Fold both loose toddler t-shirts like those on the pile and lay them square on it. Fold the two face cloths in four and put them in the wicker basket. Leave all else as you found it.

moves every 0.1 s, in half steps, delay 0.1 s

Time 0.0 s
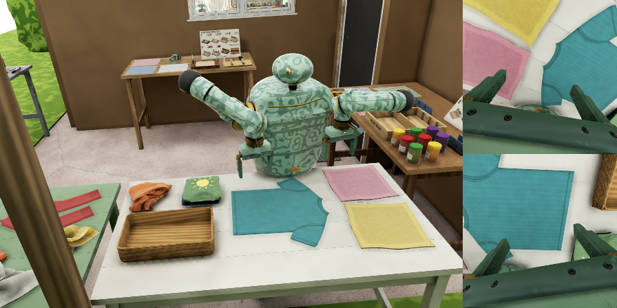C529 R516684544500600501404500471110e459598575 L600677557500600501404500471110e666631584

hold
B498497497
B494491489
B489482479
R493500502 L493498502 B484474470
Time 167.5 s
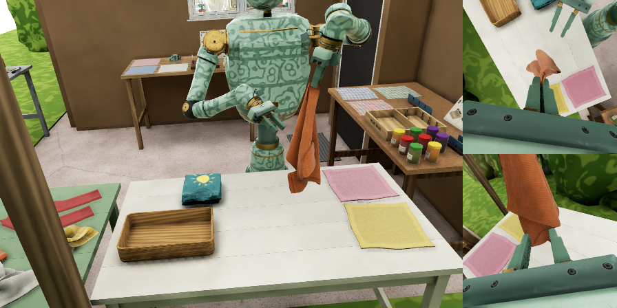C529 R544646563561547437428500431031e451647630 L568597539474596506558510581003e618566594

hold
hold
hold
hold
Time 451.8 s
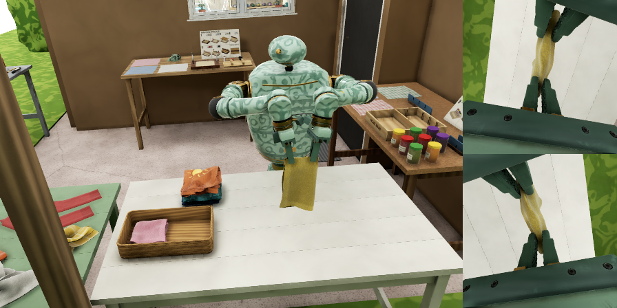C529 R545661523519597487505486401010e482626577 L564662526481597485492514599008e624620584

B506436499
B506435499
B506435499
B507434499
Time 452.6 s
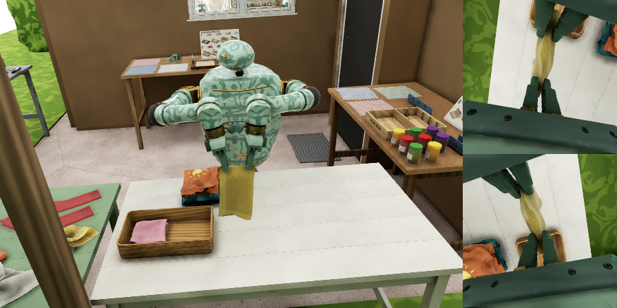C529 R487661514520597487504486401010e425626568 L506662516482597485492513599008e568620575

B505446499
B505450500
B504455500
B504459499
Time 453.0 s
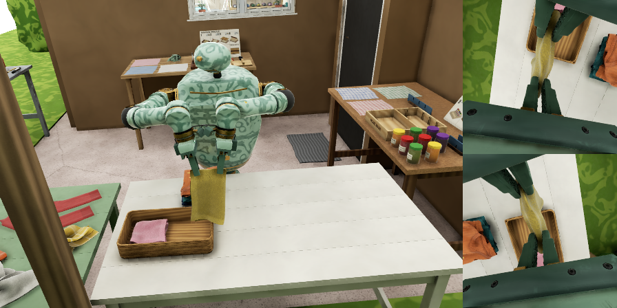C529 R463661510520597487504486401010e401626564 L482662513482597485492514599008e544620571

B504464499
B503471500
B502477500
B501483500
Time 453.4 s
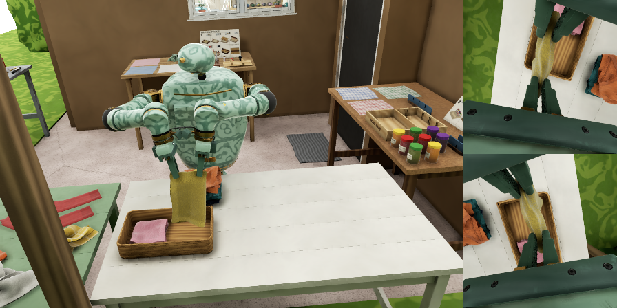C529 R447661508520597487504486401010e385626562 L466662510482597485492513599008e527620568

B501490500
hold
hold
hold
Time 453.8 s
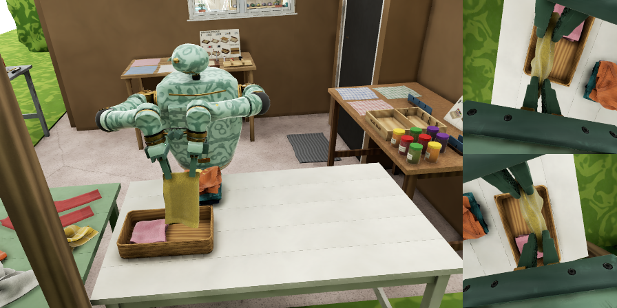C529 R442661507520597487504486401010e380626561 L461662509482597485492514599008e522619567

hold
hold
hold
hold
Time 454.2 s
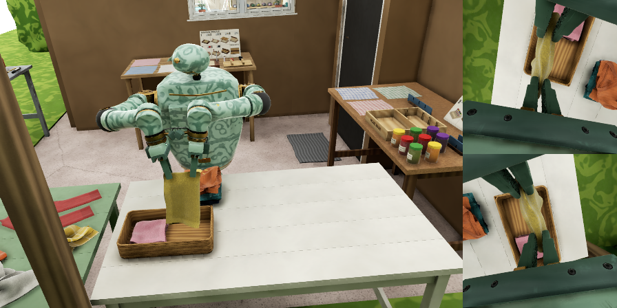C529 R442661507520597487504486401010e380626561 L461662509481597485492514599008e523620567

L500498502500500500500
R500498502 L500498502
hold
hold
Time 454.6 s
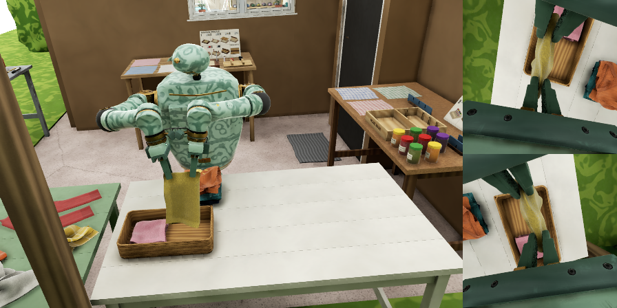C529 R442661507519597487504486401010e380626561 L461662509481597485492513599008e523620567

hold
hold
hold
hold
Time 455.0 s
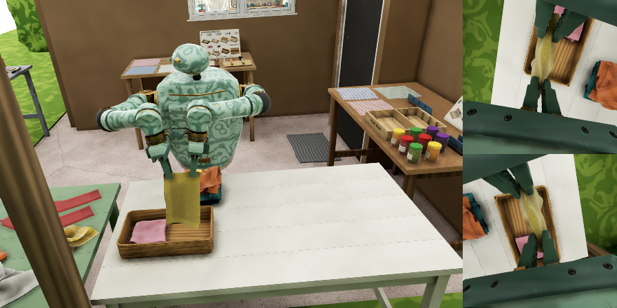C529 R443661507519597487504486401010e380626561 L461662509481597485492513599008e523620567

hold
hold
hold
hold
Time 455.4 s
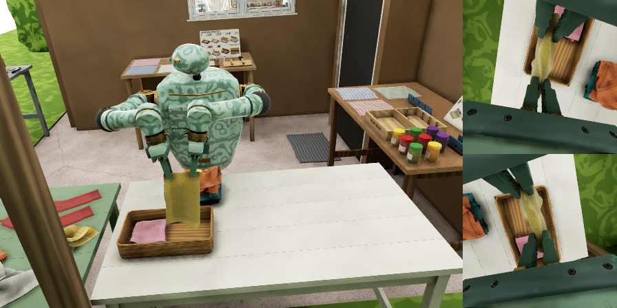C529 R443661507519597487504486401010e380626561 L461662509481597485492513599008e523619567

hold
hold
R500510498 L500508498
R501524496 L501518496
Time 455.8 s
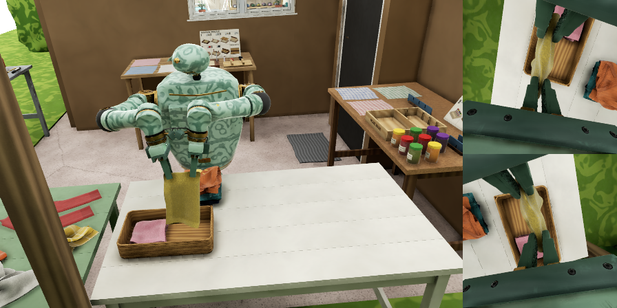C529 R443661507519597487504486401010e380626561 L461662509481597485492513599008e523619567

R501536494 L501530494500502500500
R500540492498502500500 L502536492498504500500
R500544492 L500538492
R500544494496502499500 L500538492496502499500
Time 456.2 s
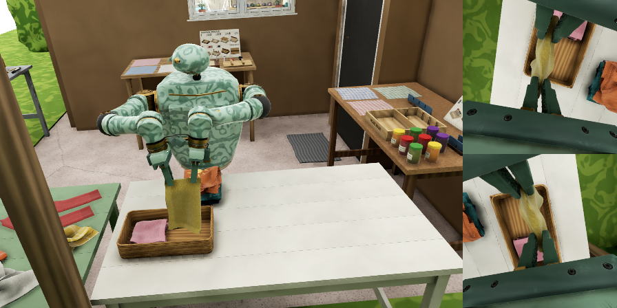C529 R443668506520597487504486401010e380631560 L462668508481597485493514599008e523623567

R500546494 L500540492
R500544494496500501500 L501542494496502499500
R501534494 L501534496496502499500
R500522498498502500500 L503522497
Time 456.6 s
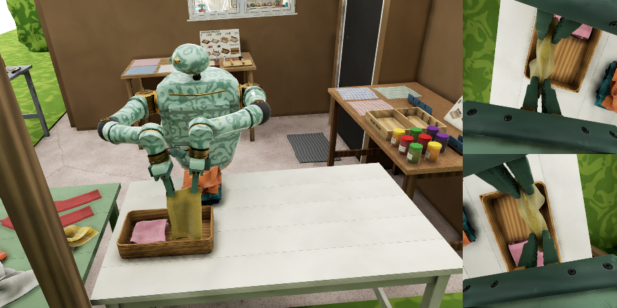C529 R443678504520597485503484401010e379637560 L461677506482597483494516599008e523629566

R500510500498502500500 L502510500498500500500
R498502501 L500502502
hold
hold
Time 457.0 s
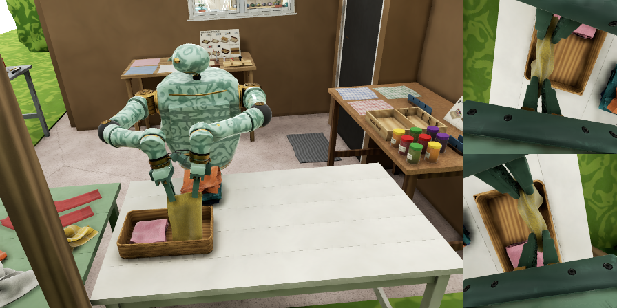C529 R443681503520597483502483402010e379639560 L462681505482597482494517598008e523631566

hold
hold
hold
hold
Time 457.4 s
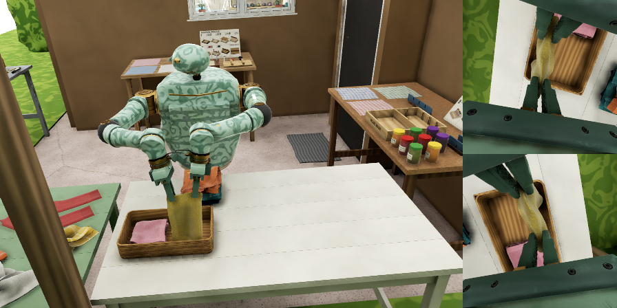C529 R443681503520597483502483402010e379639560 L462681505482597482494517598008e523631566

hold
R500496494 L501498494498500500500
R500494484498498501500 L500496485498498500500
R498494477496496501500 L499496477496496501500
R497496472496494499500 L500498473494496500500
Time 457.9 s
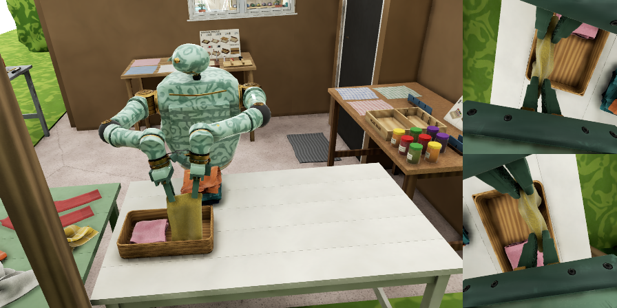C529 R443681501520597483503482402010e380639560 L461680504482597481493518598008e522631565

R499498469496494499500 L500500473494496499500
R499500469496496501500 L500500473496494499500
R499504471494496500500 L500506473496494499500
R500510475496496501500 L501512478496494499500
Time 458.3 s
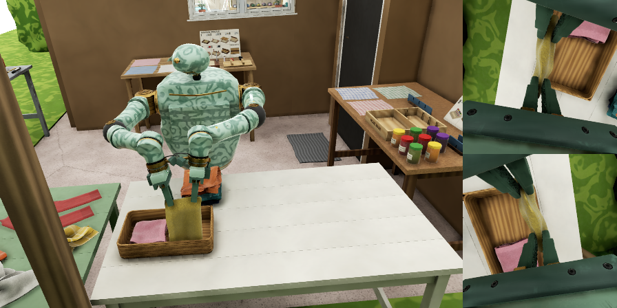C529 R443680495521596482507480402010e385639559 L461681498483596478489520597008e517632565

R500518490 L502520492498498500500
R501524504500502500500 L503524505500502500500
R500524516502504500500 L503524513502504500500
R499520522504504501500 L500520516504504501500
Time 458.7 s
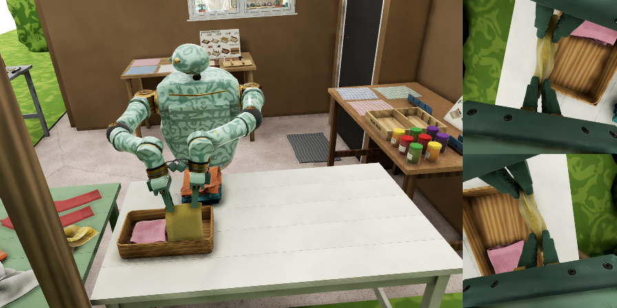C529 R443684492521596481508479403010e387641559 L462685495483596477488521597008e515634565

R498518524504504499500 L501518521504504501500
R499516529506502500500 L500516525504506499500e518500500
R499516531506502501500 L500514527504506499500
R497516528504502501500 L500514527504504499500
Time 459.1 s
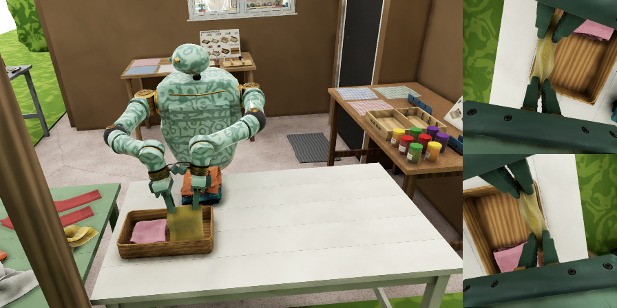C529 R443689497520596483506482402010e383644559 L462690499482596481491518598008e519636565

R498516526504502501500 L500516527504504501500
R498514526504502501500 L500514527504504501500
R499512522504502501500 L499510522
R498508516 L500506515502502499500
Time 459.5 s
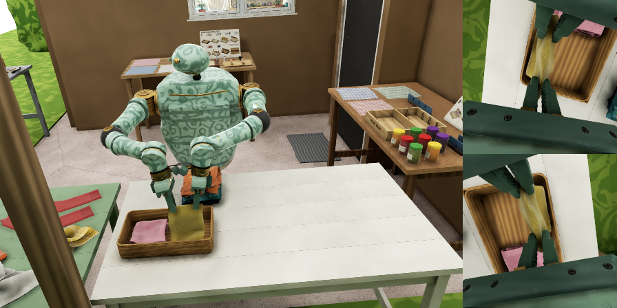C529 R443692503519597486504485401010e379646560 L461693505481597484493515599008e523637565

L500504508
hold
R500498502
hold
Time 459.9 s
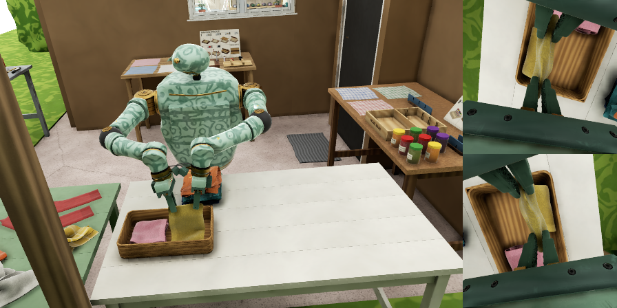C529 R442694505519597487504486401010e378646561 L461694507482597485494514599008e523637565

hold
R500500508 L500500510
R500502518 L500502518
R498504526 L500504527
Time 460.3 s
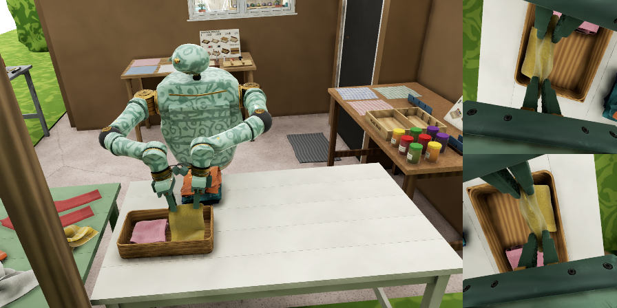C529 R443694506519597487504486401010e378646561 L461694508482597485494514599008e524637565

R499506531 L501506531502502500500
R500508533502502499500 L500508533
R498510533 L500508533
R498510533 L500510533
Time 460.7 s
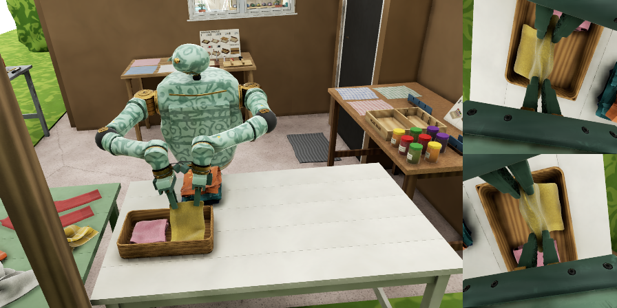C529 R442696512520597487503486401010e373647562 L461696514481597485494514599008e529638566

R498512533 L500510533502500500500
R498512533502500500500 L499512531
R499512531 L499514531504502499500
R499514531502500500500 L501514531
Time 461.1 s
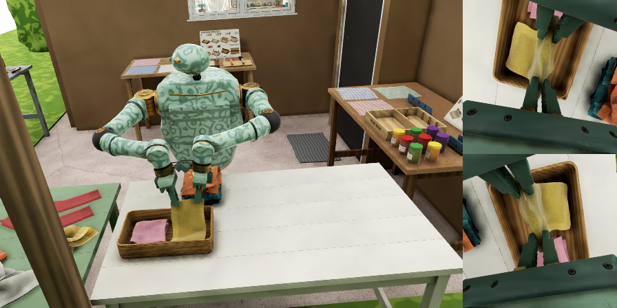C529 R442699520520597488502487401010e370649564 L461699521481597486494513599008e532638566

R499514531504498501500 L501514531
R499514531 L499514531502502500500
R499514529502500500500 L499514531
R501512523 L500512525502500499500
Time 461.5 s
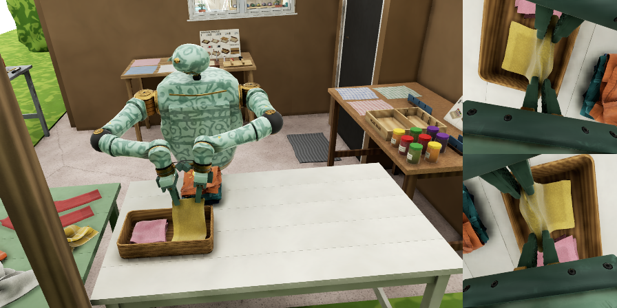C529 R442702526519598489503489401010e367650565 L460702528481597488495511599008e535639567

R500508516502500500500 L500508516502500499500
hold
R499500504
hold
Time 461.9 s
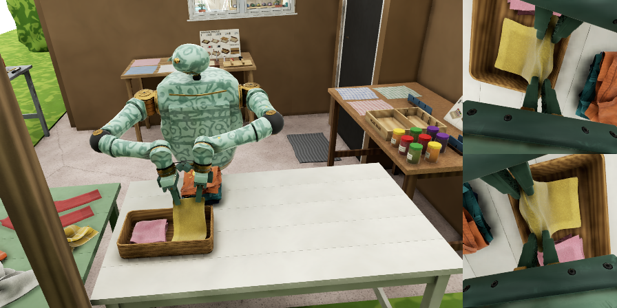C529 R442704529519598490503490401010e366651566 L460704531482598489495510599008e536640567

hold
hold
R500502510502500499500 L501502513502502500500
R501506521504502499500 L503506521504504501500
R501512523504504501500 L502512523506506501500
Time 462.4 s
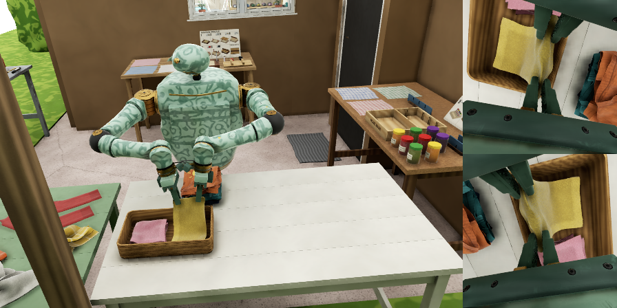C529 R442704530520598491503491400010e365651566 L460704532481598490495510599008e536640567

R501516519506504501500 L502516517508506500500
R500520508513502499500 L501522504513504499500
R500524498516500500500 L500524494516504500500
R500522490516500500500 L501524486516504500500
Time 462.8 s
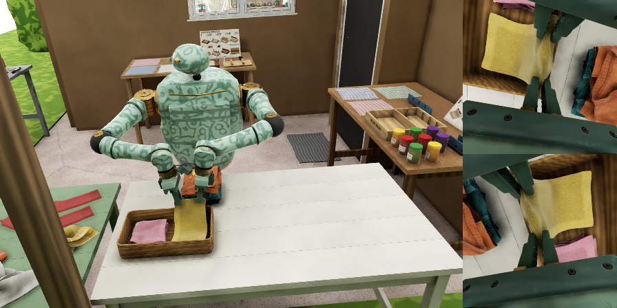C529 R442708533520598498500498400010e366653566 L461708534481598498499502600008e536643567

R501520488516500500500 L502520484516504500500
R500516485515500500500 L500516482516504500500
R498516483515498500500 L499516479515504500500
R499516481512498501500 L499516479512502501500
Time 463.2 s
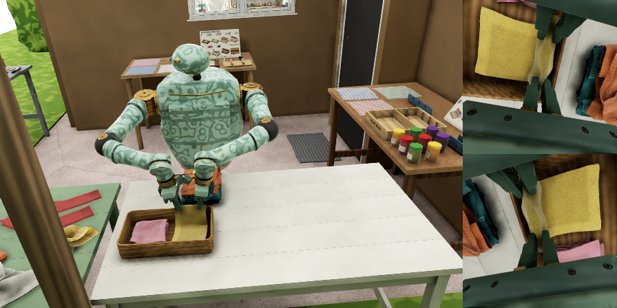C529 R442713530520598510501510400010e370655565 L461713530481598510502490599008e530647566

R500516482510500500500 L501518480510502500500
R499516481510500500500 L501516478511502499500
R499516481510498500500 L499516477511500499500
R499518481508498500500 L499518479508500500500
